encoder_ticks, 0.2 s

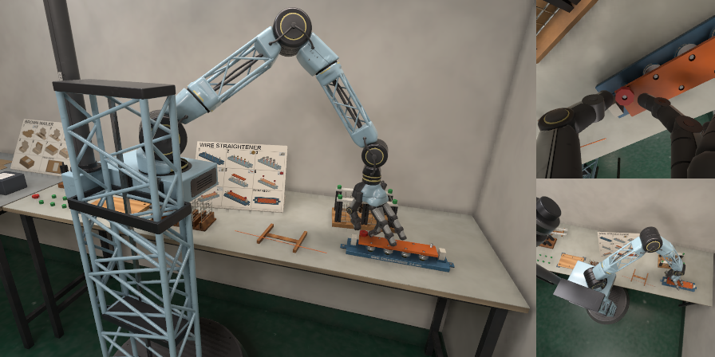R joints 46 49 -22 102 30 35 31, 373 -596 81, 0 -1 -100, -44 -90 1, 34, tips 0 -30 176, 30 125 157, 0 28 178, -30 124 157. Torso joints 576. Base. Camera -694 -687 653, 85 38 -36, 41 -91 2
2568,2606,1794,3205,2385,2444,2397,34,0,-30,176,30,125,157,0,28,178,-30,124,157,576,0,0,2048

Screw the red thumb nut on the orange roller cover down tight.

2566,2612,1792,3203,2391,2442,2409,30,0,-27,176,30,125,157,0,25,178,-30,124,157,576,0,0,2048
